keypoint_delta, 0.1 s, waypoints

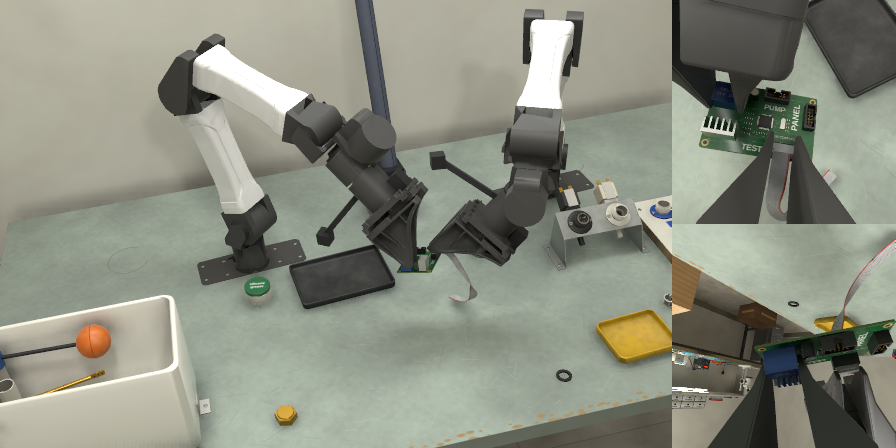R 46 827 967, 65 63 -41, 30 29 91, 20. L 92 827 1002, -64 77 -5, 30 30 91, 16. Camera 984, -5 61 79, 100 8 0

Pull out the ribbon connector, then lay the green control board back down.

R500500499502502509497496491 L500500499496497492503503510
